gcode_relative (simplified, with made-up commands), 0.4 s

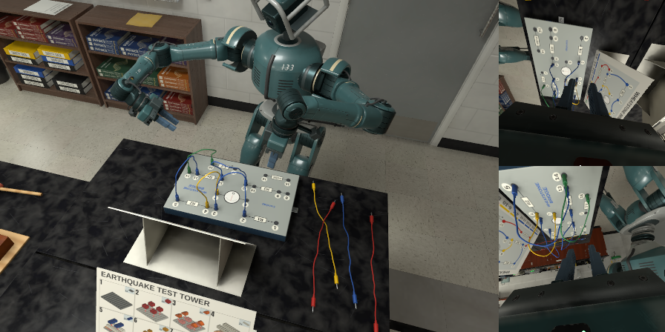R 481 -191 1076, -36 67 -65, -88 -48 -1, 26. L 500 245 1175, 5 -14 -99, 97 26 1, 26. Base. Camera 1108 575 1883, -56 -38 -73, -58 81 2

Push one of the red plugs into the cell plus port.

M100 (base) -18.2 46.5 0.2
